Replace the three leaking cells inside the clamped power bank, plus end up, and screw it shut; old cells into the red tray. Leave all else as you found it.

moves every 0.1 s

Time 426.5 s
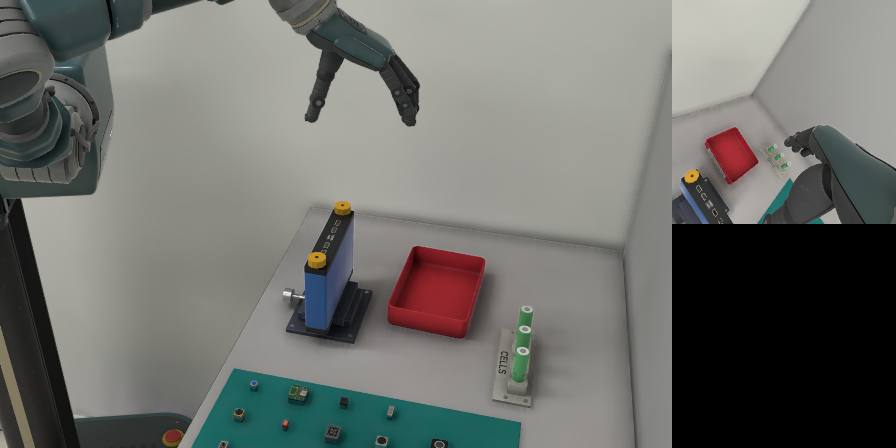C532 R509606480500600500599500510096t515488623i521606624m504606625r487607622l472604602e423563422

R499499501
R499497501
R499491501e500493499
R499483501e500484499
R498476501e500479499
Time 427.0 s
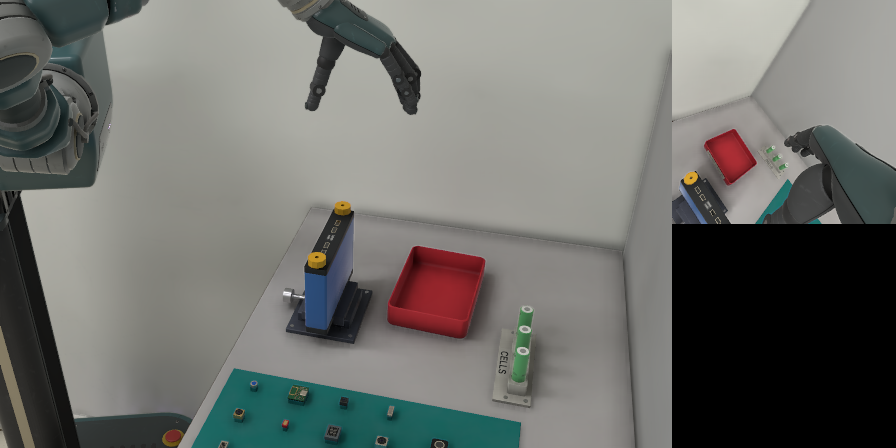C532 R510601479499600500599501510096t515488623i521606624m504606625r487607622l472604602e423559422

R498474501e500479499
R499475501e500479499
R499477501e500479499
R499478502e500480499
R498479502e500481499
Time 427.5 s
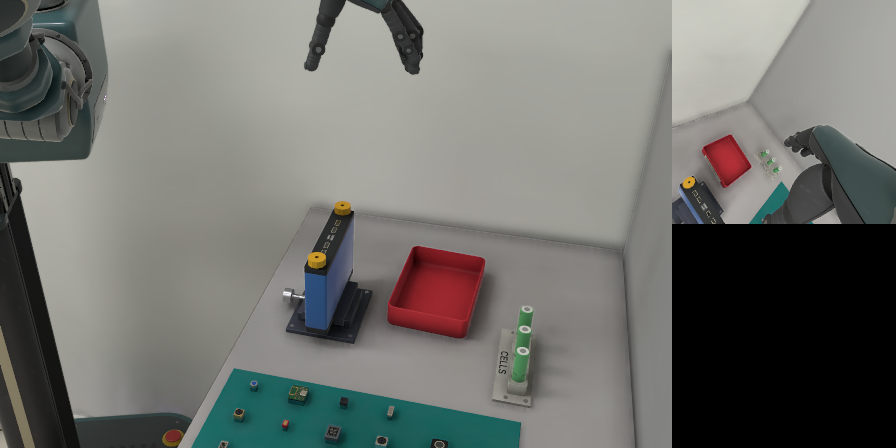C532 R510588480500600500599500510096t515488623i521606624m504606625r487607622l472604602e423547422

R498482501e500482498
R499487501e501484497
hold
hold
hold
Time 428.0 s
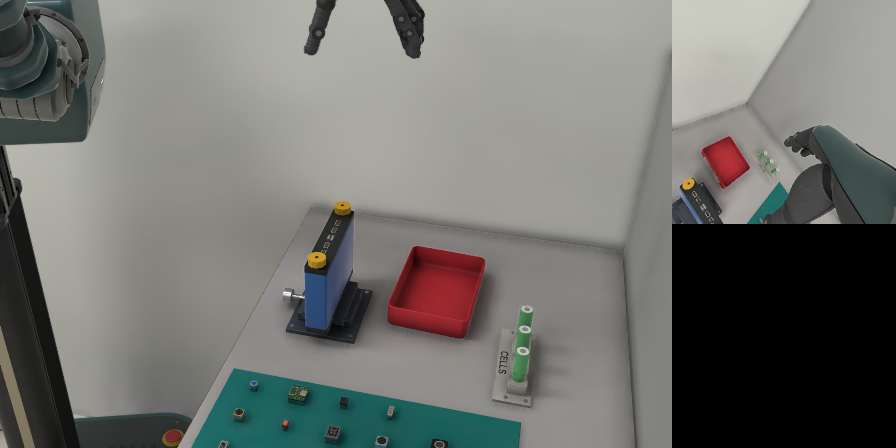C532 R510584480499600500599501510096t515488623i521606624m504606625r487607622l472604602e423540422

hold
hold
R498499501 B500499498
B501496488
B503490471
B505484453
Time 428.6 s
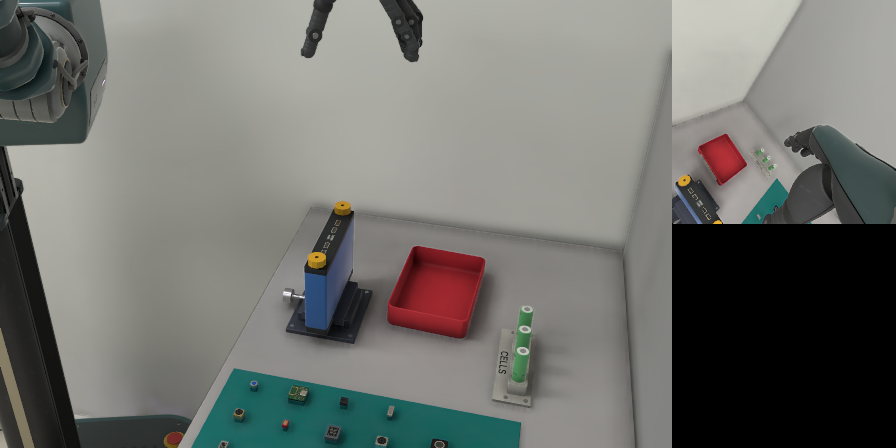C532 R508584474499600499600501506096t515488623i521606624m504606625r487607622l472604602e420541418

B506479441
B506477435
B505477436
B504480443
B504484455
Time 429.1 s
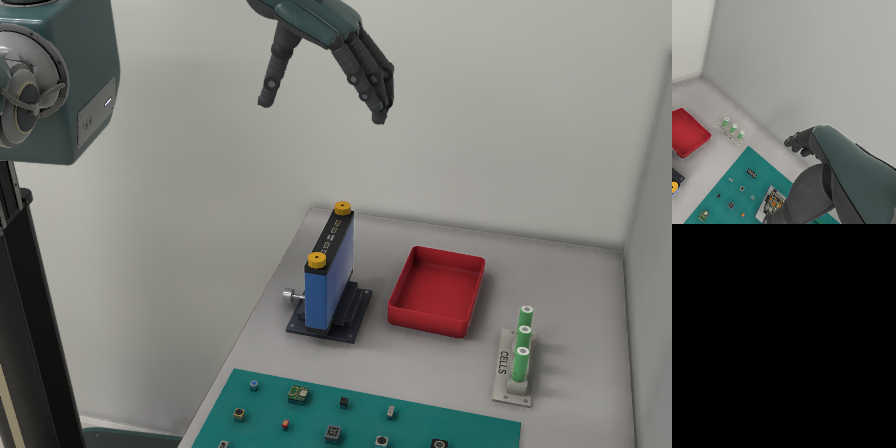C532 R498584435500600500599501484096t515488623i521606624m504606625r487607622l472604602e399541402

B503490471
hold
hold
hold
hold
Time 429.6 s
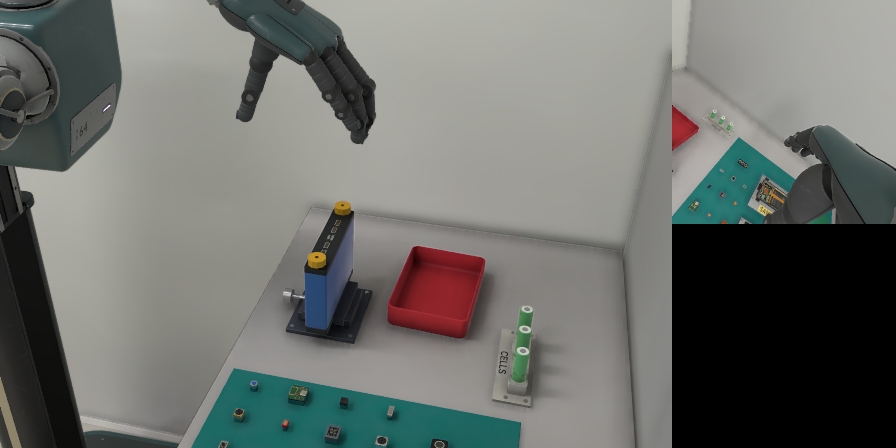C532 R494584428499600500598501479096t515488623i521606624m504606625r487607622l472604602e394540400

hold
hold
hold
hold
hold
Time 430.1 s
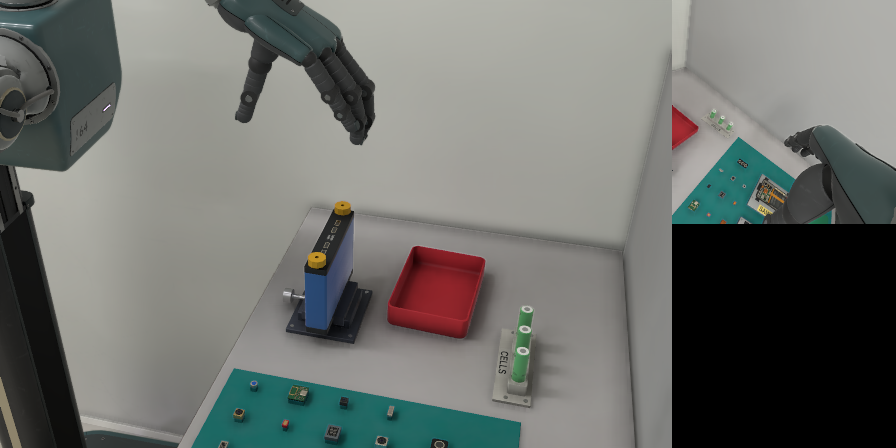C532 R494584428500600500598500479096t515488623i521606624m504606625r487607622l472604602e394541399

hold
Ri501500500r500489501l500498501
Ri502500500m501500500r500458494l502476507
Ri502500500m502500500r502437467l506446496
Rm502500500r503449447l507439468
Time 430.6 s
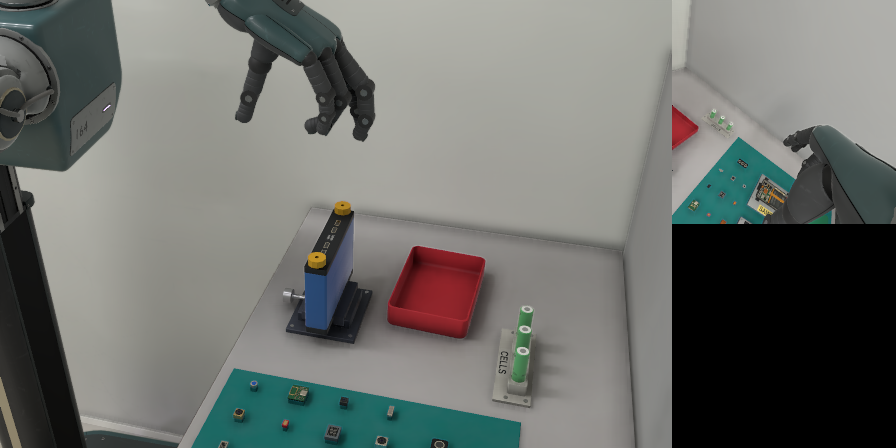C532 R494584428499600500598501479096t515488623i523605624m505606625r488551603l476563606e394541399

Rr502476456l505461455
Rr501496479l501489465
Rl500501483
Ri501498501r500501495
R499503504500503500500t500506501i501491501m500494500r500501496l501500497
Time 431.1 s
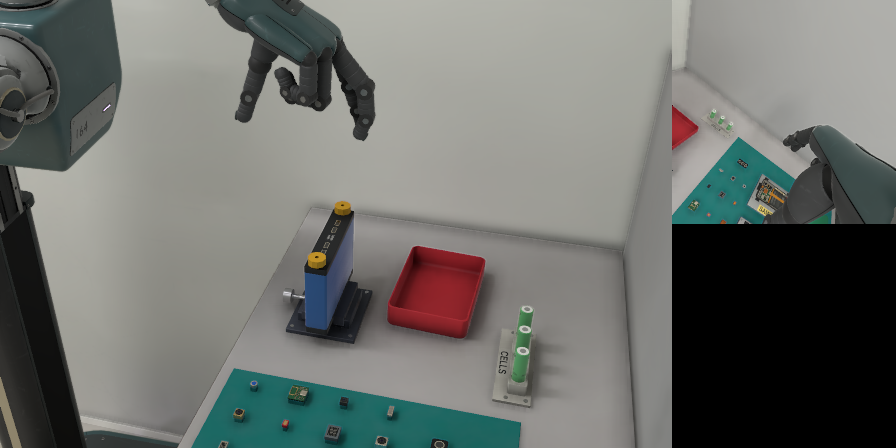C532 R494584428500600500598500478096t515488623i524605625m506606625r490540568l478539561e394541399

R498508510500507500500t500511501i500486501m500488500
R497516519500513500500t500511501i500488500m500488500
R496525527500519500500t500512500i500490500m500488500e515487513
R496532534500522500500t500513500i500489500m500488500e528492509
R496536537500523500500t500513500i500488500m500488500e539495510
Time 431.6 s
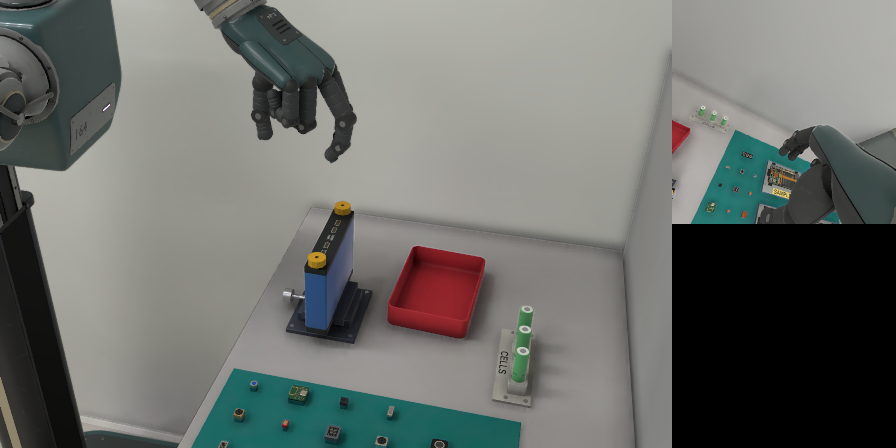C532 R493597440500600500587500450064t515507624i524584626m506587625r490540566l479539560e401535405

R495538539500523500500t500513500i500489500m500488500e547495514
R495538540500523500500t500511500m500488500e553499517
R495534536500520500500t500509500i500495500m500495500e553506515
R496528529500517500500t500502500i500496500m500495500e552520504
R496523524501514500500t500502500e555537493
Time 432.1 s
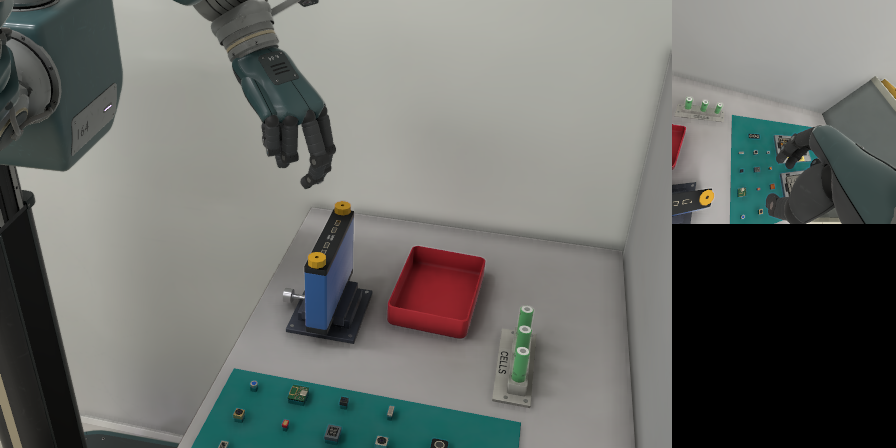C532 R491614458500600499563499423040t515520624i524573626m506574625r490540566l479539560e429536413

R497521522501513500500t500503499i500497499m500496499r500500499l500500499e560556488
R498519519501511500500t500499500i500499500m500499500e558570488
R498514514500508500500t500501500i500501500e546571491
R498507507500505500500i500501500e525548494
Rl500500501e508520497
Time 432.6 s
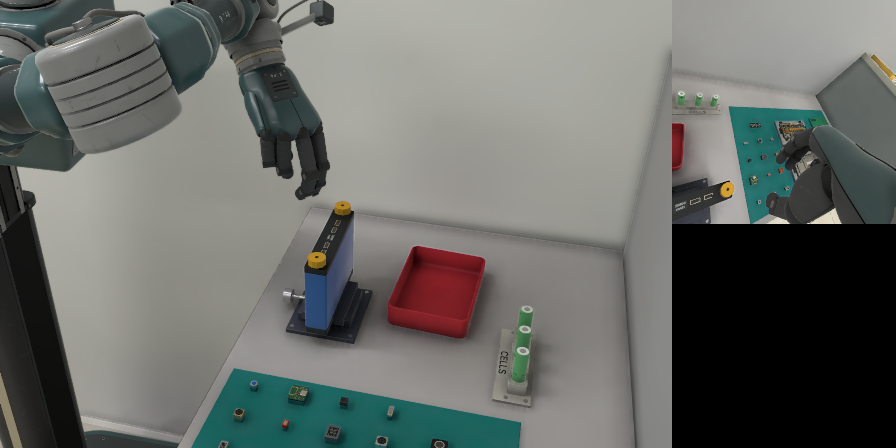C532 R490622465500600500551500414037t515521624i524572625m506572625r490540566l479539559e454566408

hold
hold
hold
hold
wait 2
R498499502
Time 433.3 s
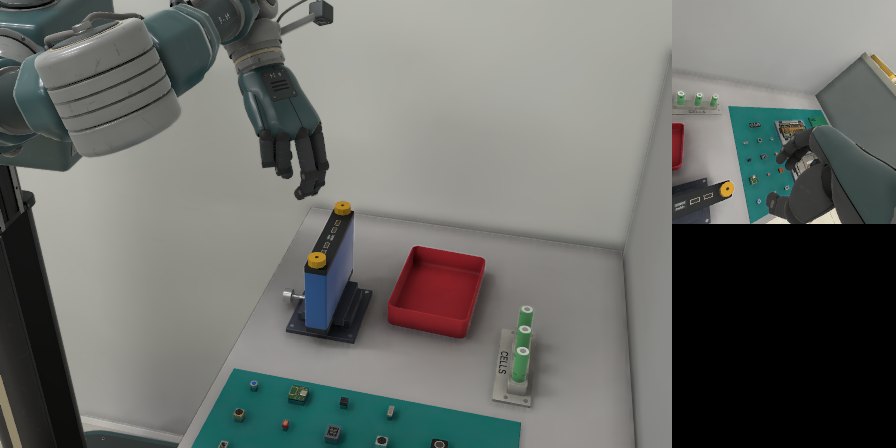C532 R490622465500600500551500414036t515521624i524572625m506572625r490540566l479539560e454567408

hold
hold
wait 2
R499499500
R499498498500501500500
R499498495500502499500
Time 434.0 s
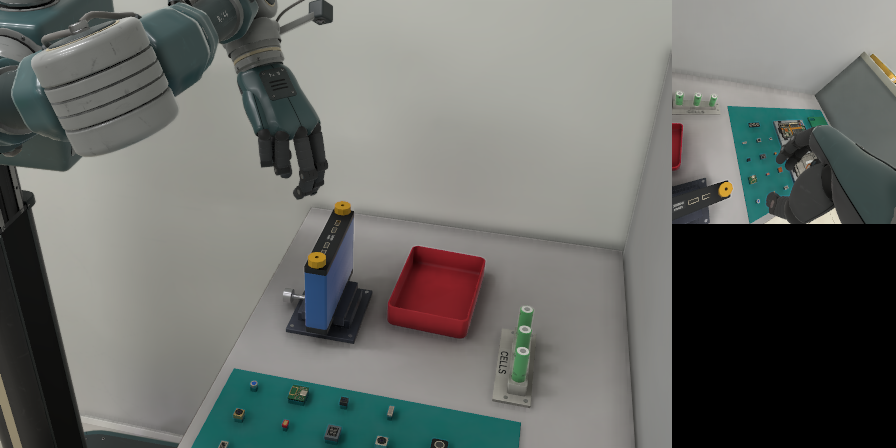C532 R490621464500600500550500414036t515521624i524572625m506572625r490540566l479539560e454567408

R500497492500503499500e491494494
R500496489500503499500e488491493
R499495487500504499500e486492491
R498495484500505498500e484492491
R499494481500506498500e482491490
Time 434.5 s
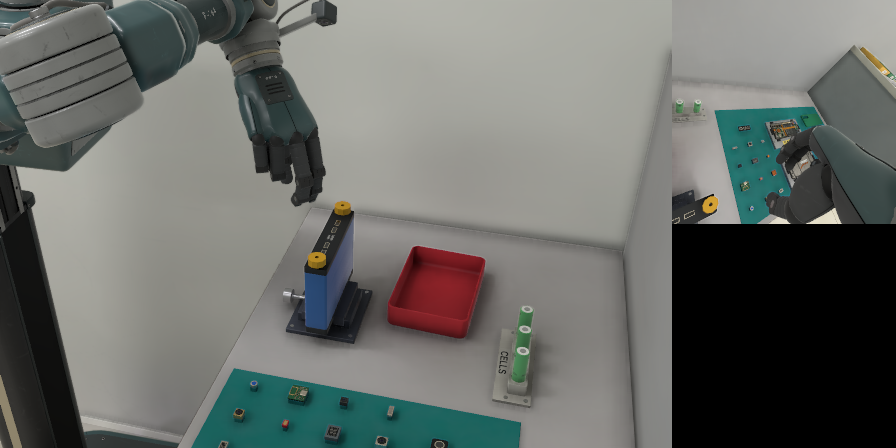C532 R490619456503600500544499410036t515521624i524572625m506572625r490540566l479539560e447563404

R498492479500507498500e480490489
R497492477501508498500e477491488
R496492476502509498500e474491487
R495492474503509497500e471492487
R494491473503509497500e468493486
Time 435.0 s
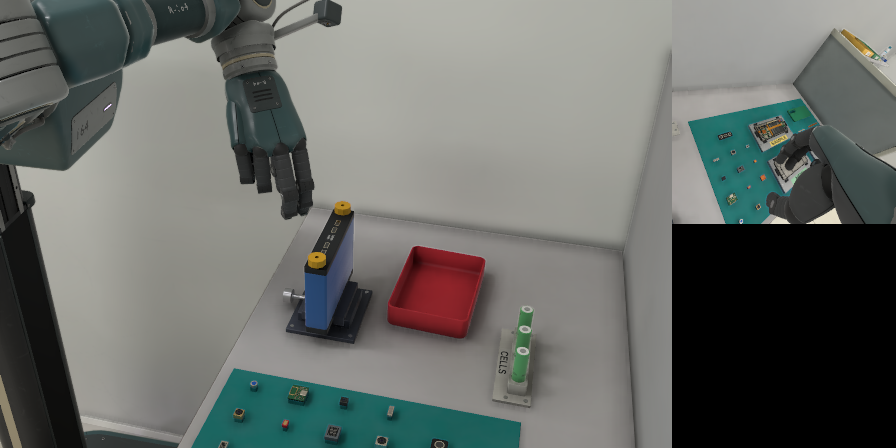C532 R489615442507600504529501404036t515521624i524572625m506572625r490540566l479539560e434558398

R492491472504510497500e466495486
R491492472505511496500e465498486
R490493472507511496500e462501485
R489494473508510495500e461504486
R488495474510510495500e460508486
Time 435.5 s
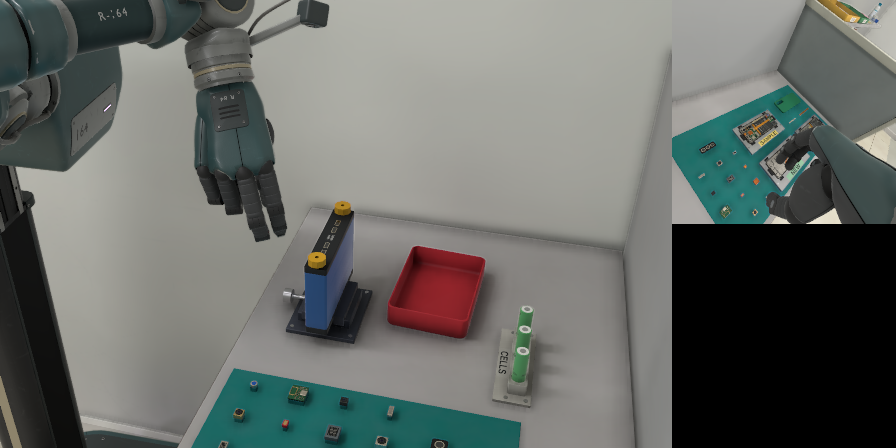C532 R484611427516598514511512401036t515521624i524572625m506572625r490540566l479539560e415557390

R487498477511511495500e460511486
R488500479513510494500e461517487
R488501483514509493500e461521488
R489503486516508493500e464526489
R492504491517507493500e468529490
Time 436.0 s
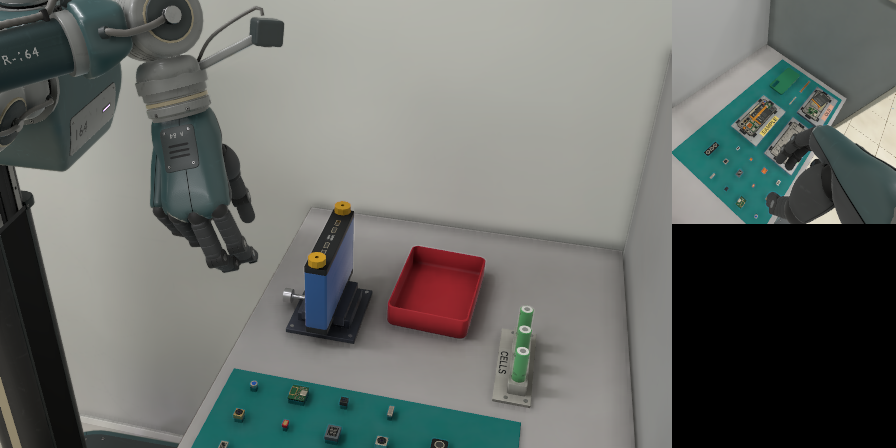C532 R479612418531588536497539408036t515521624i524572625m506572625r490540566l479539560e394566384

R494506495518506492500e472535491
R496507498518506493500e475539491
R496510499517506495500e482540493
R497512500516506497500e488540495
R498514503515505499500e495541496
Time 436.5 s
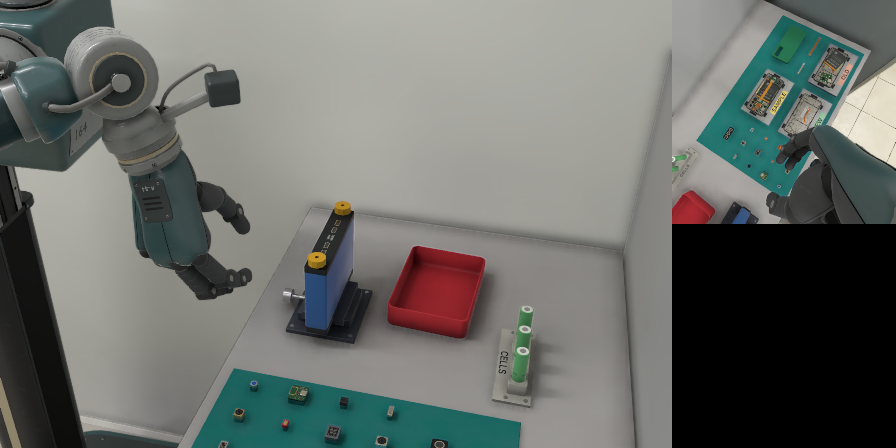C532 R477617417545569557493566426036t515521624i524572625m506572625r490540566l479539560e383585380

R501515508515503500500e501542497
R505514514515501500500e508542497
R508513521515500500500e514542499
R511510528514497500500e520540500
R513509532513495501500e527534502
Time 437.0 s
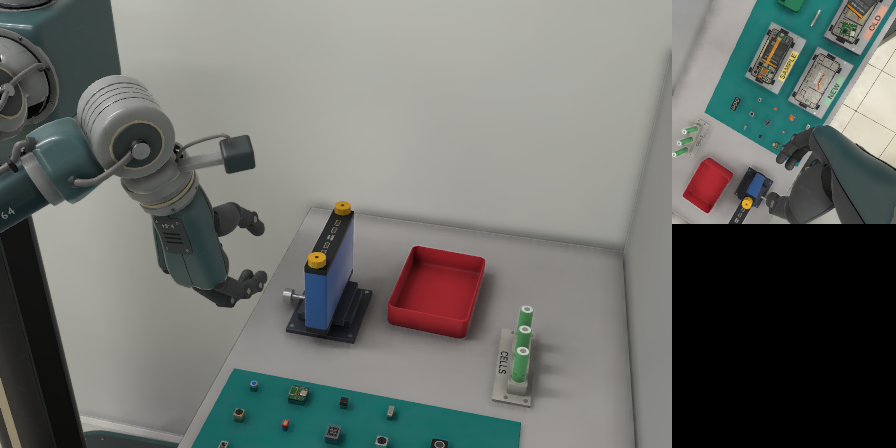C532 R481623427544551574493584446036t515521624i524572625m506572625r490540566l479539560e388606379

R515505537512493501500e531527503
R514503542510491502500e535521504
R513500545508490502500e537515505
R512498547506489501500e538509506
R510496549504487501500e541505508
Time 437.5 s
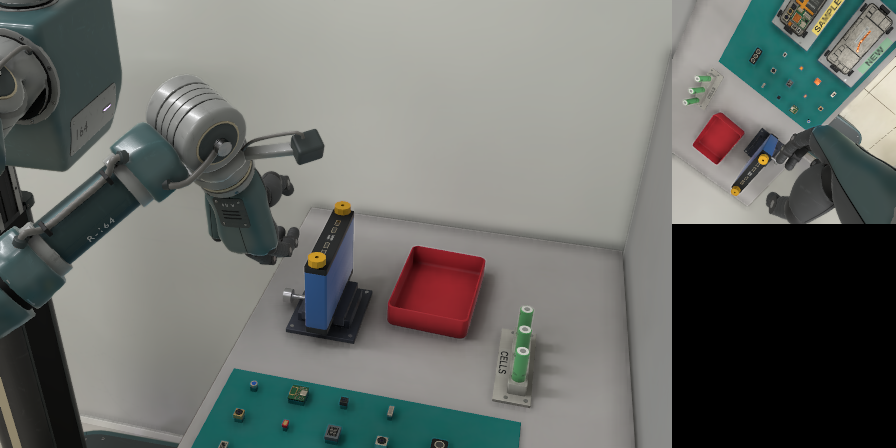C532 R488624451527540588498591459036t515521624i524572625m506572625r490540566l479539560e409617382

R507495550502487502500e544499510
R505494550500487502500e544493511
R502494548498486502500e542489512
R499494546495486502500e542482514
R497495544493487501500e541477516
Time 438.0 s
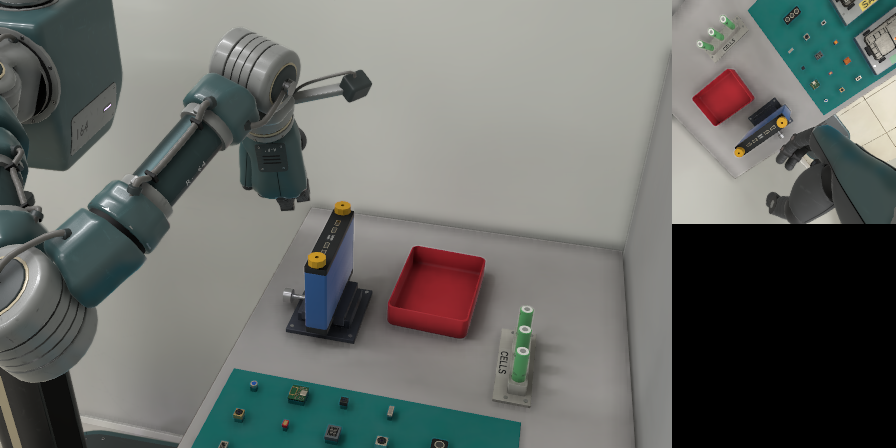C532 R489621476503544590505590456036t515521624i524572625m506572625r490540566l479539560e434613389

R495497541491487501500e538473517
R493499536489488501500e534468518
R492500532488490500500e530466519
R492501527486491500500
R492503522485492500500e524461523
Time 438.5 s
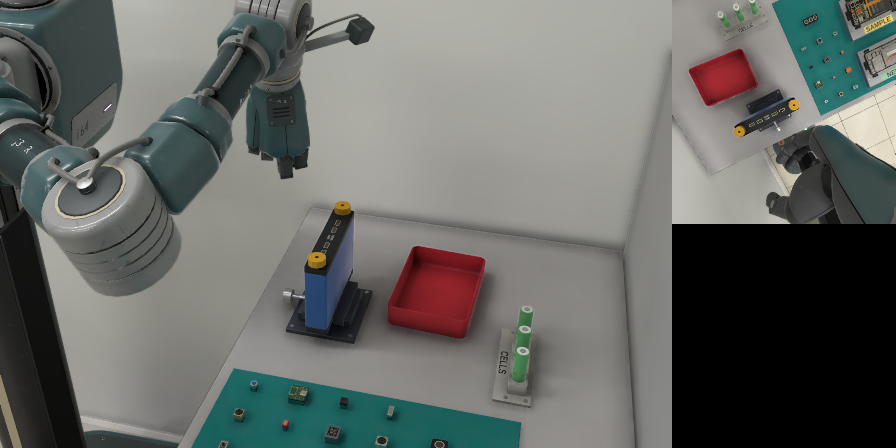C532 R485622493485563577514578439036t515521624i524572625m506572625r490540566l479539560e453597400

R494504517484493499500e518453522
R494504512484495498500e514457522
R495505508484496498500e511462522
R497506504483497498500e509462525
R499504500483498497500e505462524
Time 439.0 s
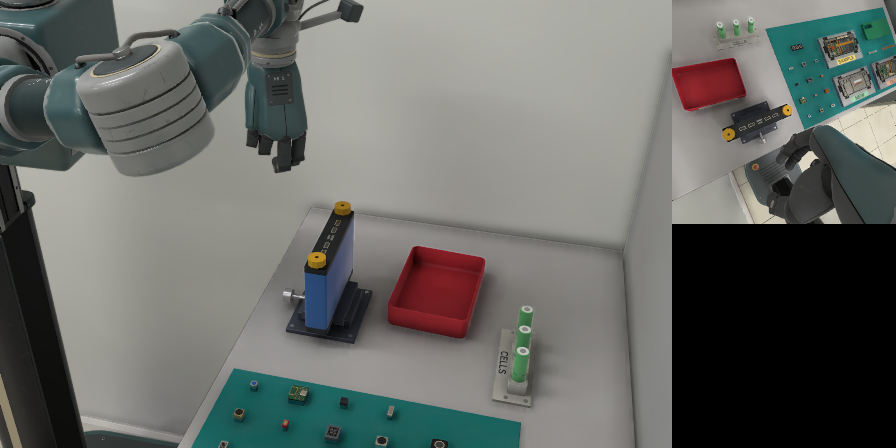C532 R483626496482583553522556420036t515521624i524572625m506572625r490540566l479539560e460574412

R500503497483499497500e502464523
R501502494484500497500e500466522
R502501492485501496500e498468522
R502500491486502496500e496470521
R503499490486502496500e495473520
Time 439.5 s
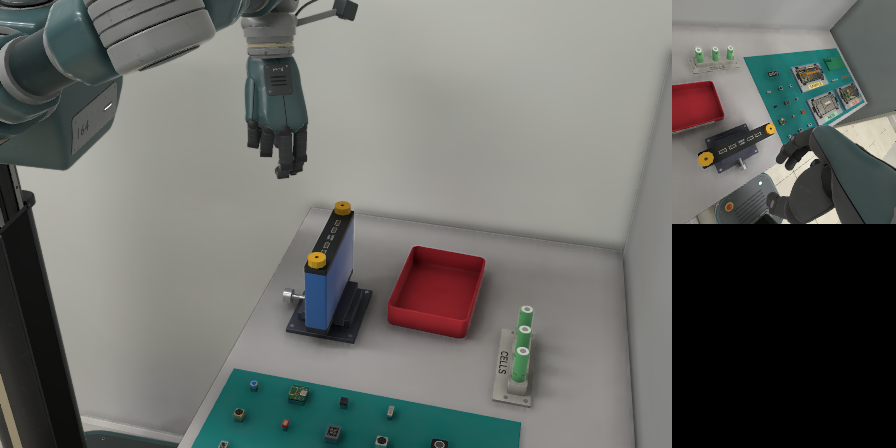C532 R485627490488595528524530408036t515521624i524572625m506572625r490540566l479539560e460556424

R504497490487502496500e494476519
R503496490488502496500e493479517
R503496489490503496500e493481515
R503496490491503496500e493483514
R503496491492502497500e494485513
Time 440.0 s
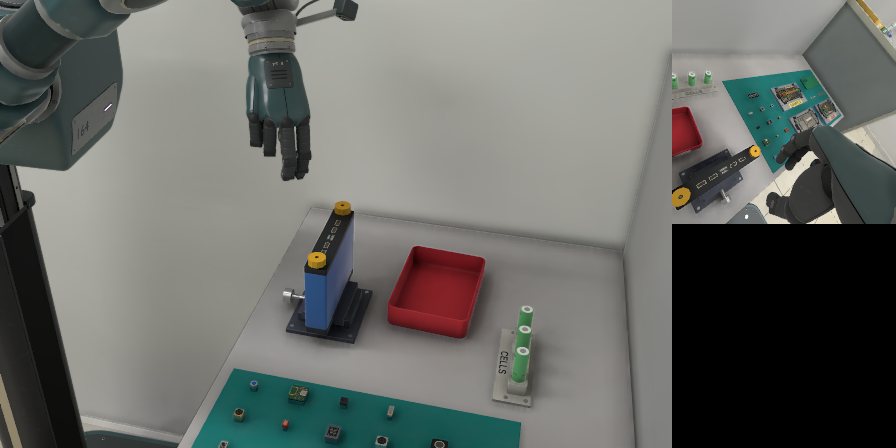C532 R487625483496600509521510403036t515521624i524572625m506572625r490540566l479539560e456544433

R502495492493502497500e494488511
R502495494494502497500e496491509
R501497495495502498500e497494507
R501498497497501499500e498495505
R500498499
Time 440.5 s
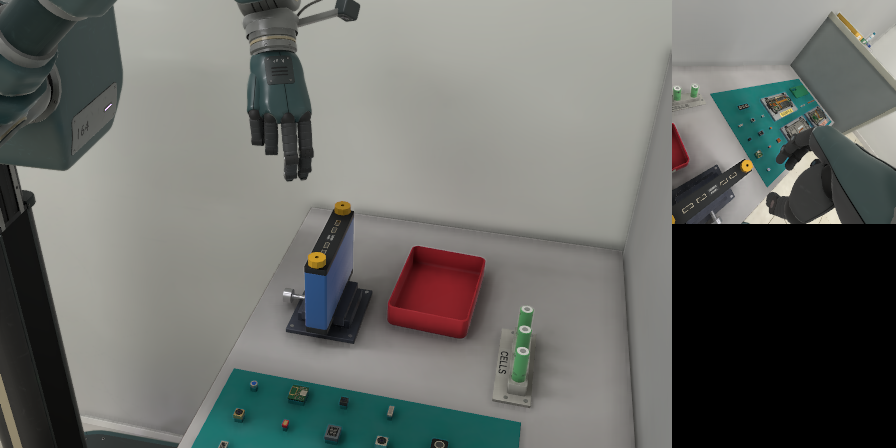C532 R489623480500600501518501402036t515521624i524572625m506572625r490540566l479539560e454539438

R500498501499500500500
R499500501
hold
hold
R499505501
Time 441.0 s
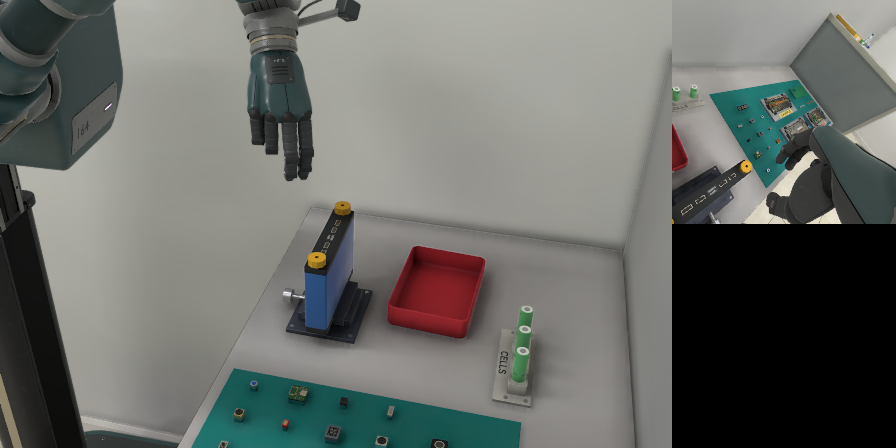C532 R489624479500600500518500402036t515521624i524572625m506572625r490540566l479539560e454539438

R499512501500500499500
R500521501
R500526501
R499523501
R498515501
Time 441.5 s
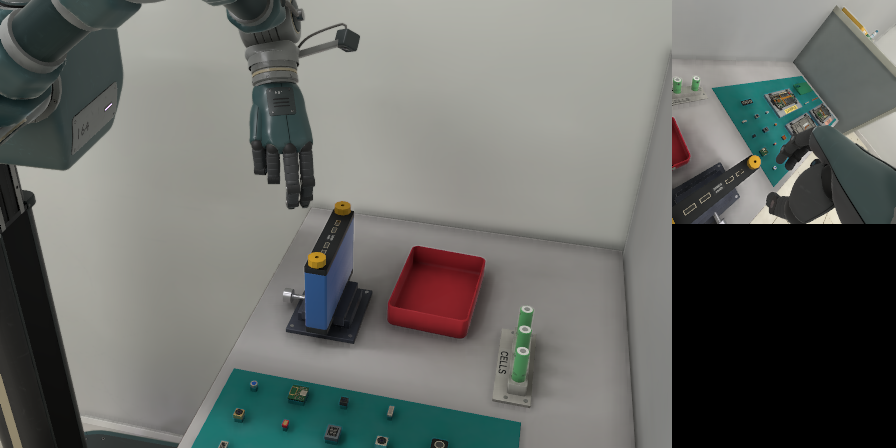C532 R489635479500600500518500402036t515521624i524572625m506572625r490540566l479539560e459543440

R499507501
hold
hold
hold
R502505498
R505511494
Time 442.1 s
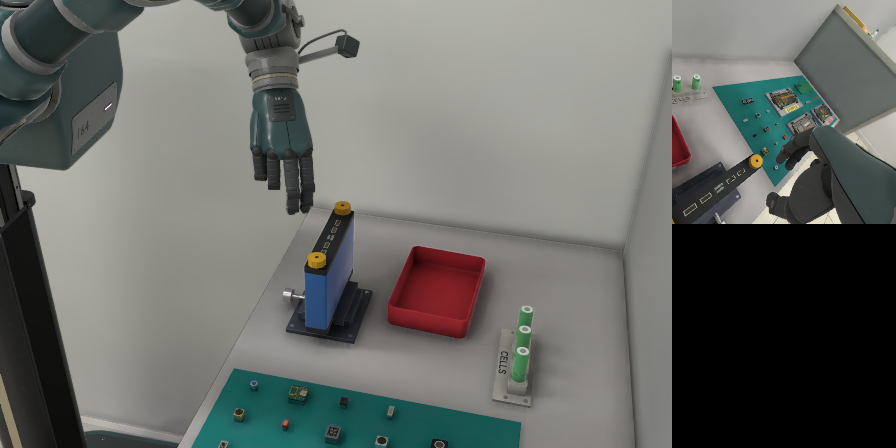C532 R489637479500600500518500402036t515521624i524572625m506572625r490540566l479539560e460545440

R510518490e510520489
R512523487e512526485
R513527486
R511526487
R507522493
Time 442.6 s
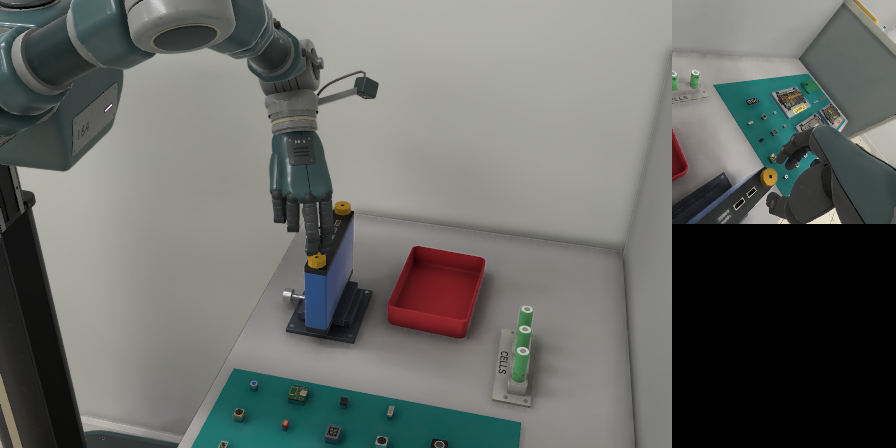C532 R495649472500600500518500402036t515521624i524572625m506572625r490540566l479539560e465555434

R502517498e508517496
R499512501e507517494
R499507501e505515495
R499503501
hold
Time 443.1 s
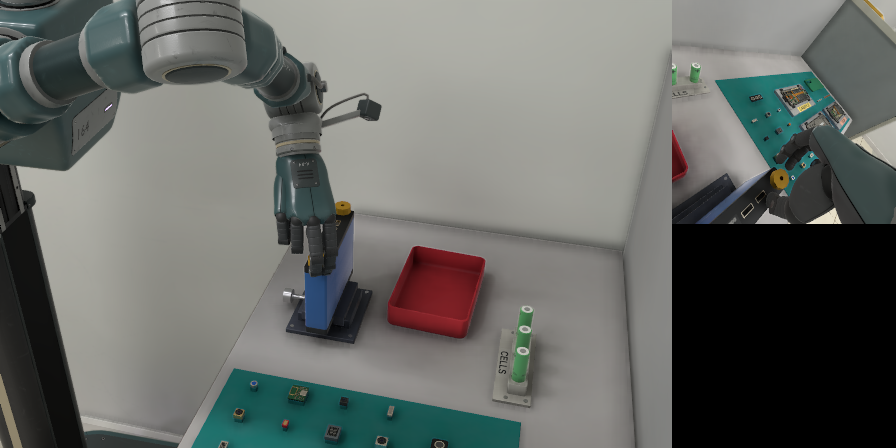C532 R496655471500600500518500402036t515521624i524572625m506572625r490540566l479539560e468562432

hold
R499500501
R500501501
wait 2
R499499501t500502500i500498500m500497500
R498498501t500508500i500493500m500491500
Rt500503500i500497500m500497500
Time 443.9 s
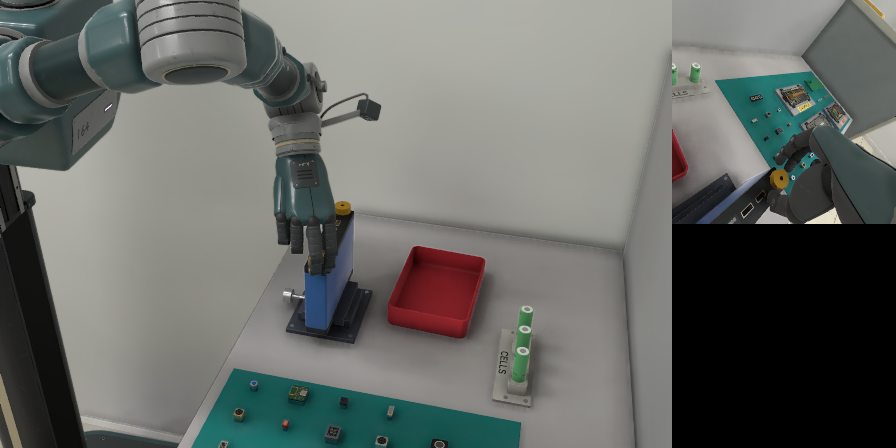C532 R496655471500600500518500402028t515526624i524568625m506567626r490540566l479539560e468562432

R499499501500498500500t501507499i500497500m500497499l500500499
R500499501500488500500t500501500i500499500m500498500
R500500502500475499500t500503500i500496500m500495500
R499500501499463499500t500502500i500496500r500500501
R499499501499454500500t500503500i500496500m500497500l501500500e483491477
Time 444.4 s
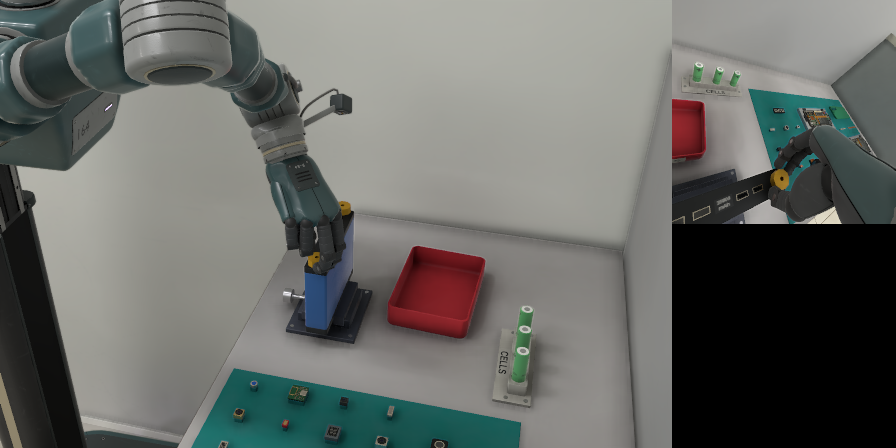C532 R496655471500600500557500418021t516528624i524564625m506563625r490540566l478539559e465561428

R499499501500450500500i500499500
R499499502500449500500t500511497i499496499m500495498r500500498l500500499e473512452
R499499501500450499500t501519494i499493498m500491496r500500497l500500497e468529441
R499500500500450499500t501521493i499491497m500489495e462533442
R500499500500450499500t500521493i499491497m500488495r500500497l501501497
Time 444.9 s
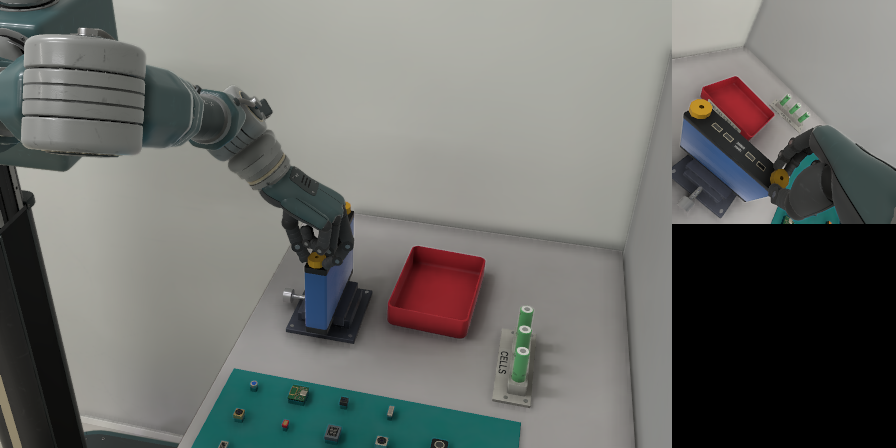C532 R496655471500600500600500497016t517531624i524562625m506562625r490540563l479539557e450568404

R500499501500451499500r500500497
R500498501500458499500l501501498e471506477
R500499500501467500500r500500497l500500498e480511483
R501499500501481500500
Rt499519494i499493498m499489496r500501497l500500498
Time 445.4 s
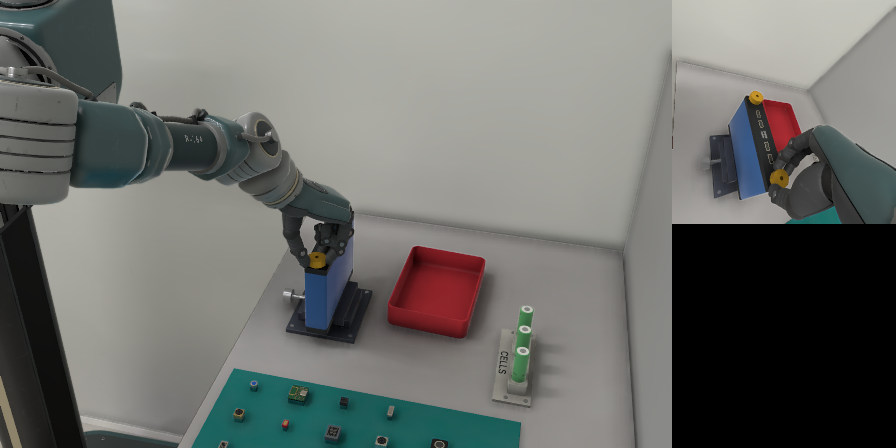C532 R495655471500600500584500554016t517531624i524561625m507562625r490540559l479540553e437572393

Rt499518494i499494498m499490496l500501498
Rt499517494r500501498
Rt499513496i499496499m500493497
R501498501t500504499i500499500m500497499r500500501e498505497
R502498501t500499500i500501500m500501500l500499501e498508496
R503498502t500499500i500501500m500501500e500506498
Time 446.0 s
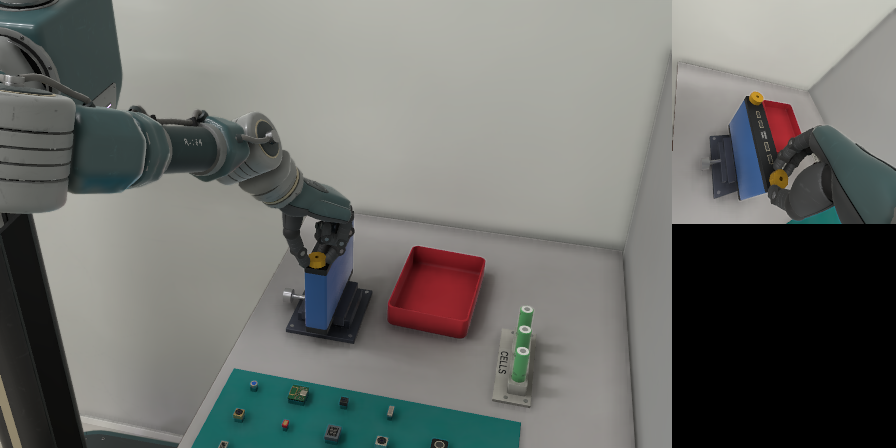C532 R496655471500600500584500554019t517529624i524562625m506563626r491541558l478541552e437574392

R506499503500502500500t500499500i500502500m500502500e503506500
R510499501500507500500t499500500i500503500m500503500
R515499498500513500500t498498499i500506500m500507500r500500501l501500501
R519500500500517500500t497499498i500507500m500508499r500500502l500500502
R520500504500518500500i500506500
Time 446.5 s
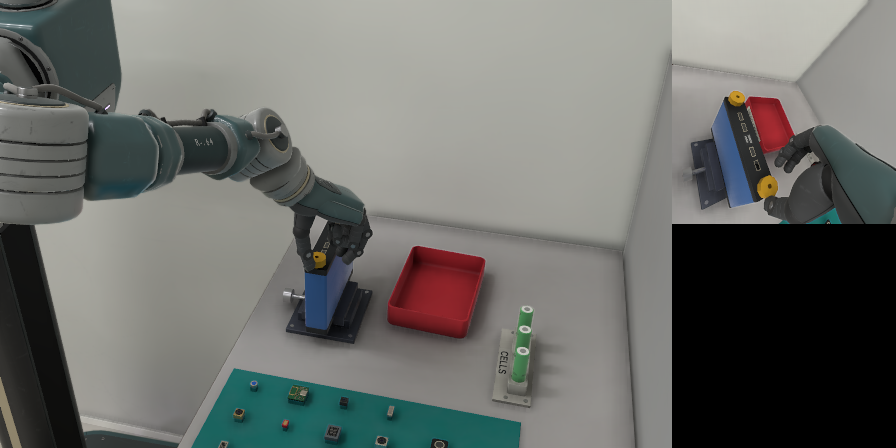C532 R501655470500600500592500540039t514515625i524568625m506569625r491541560l479540554e441576394

R516499507500517500500t500507499m500503500r500500502l500499505
R510499509500517500500t504510499r500500502
R500499510500518500500t506509500l501499504
R490500508500518500500t506505500r500500502
R483500504500518500500t505501501r500500502e508500506
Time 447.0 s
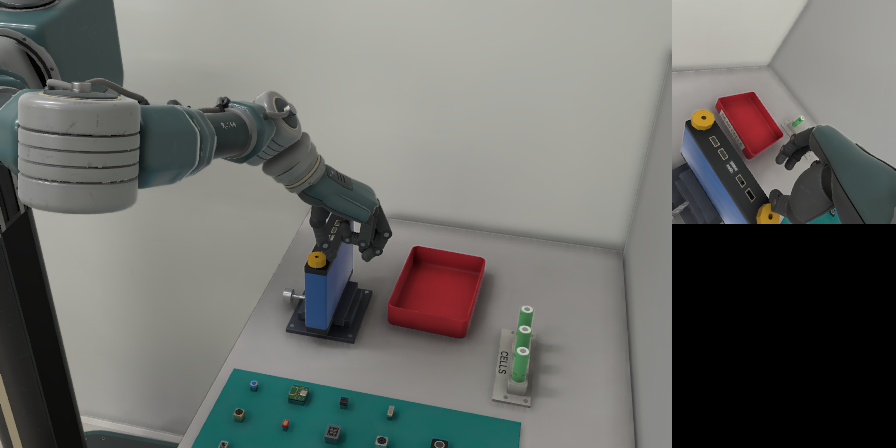C532 R505654473501600500600499510030t514527623i524571625m506572625r491541563l479539559e449577399

R480501501500517500500t503497501e506499505
R481502497500517501500t502491502r499500502e504500503
R483502493500517501500t498487502e503501503
R491501488500517501500t495487502r500500502
R499502485500517501500t492489502
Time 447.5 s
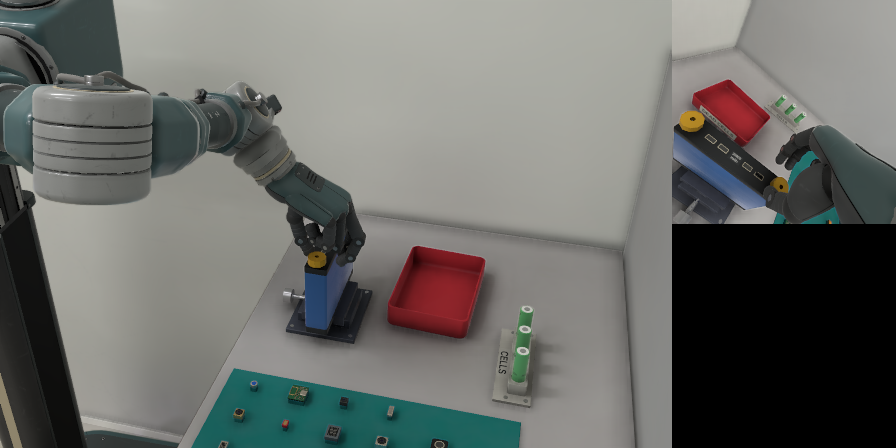C532 R498654471501600500598499479034t521523624i524571625m506572625r490540565l479539559e451577401

R507502484500517501500t492493501
R513501486499517500500t493497500
R515500491499517500500t495502499
R514500496499517500500t498507499
R509500502500517500500t503510500e515499516
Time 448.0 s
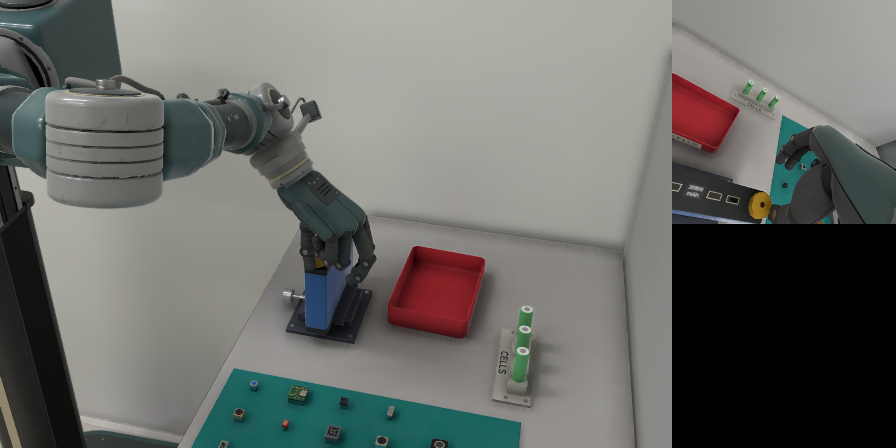C532 R503655464500600500587500450044t507513624i524571625m506572625r490541566l479539559e454579404

R503500508500517500500t506510500
R496499514500516499500t509507501
R490500517500516500500t510502501e517495521
R484500516500517500500t509495502e516494522
R481501512500517500500t506488502
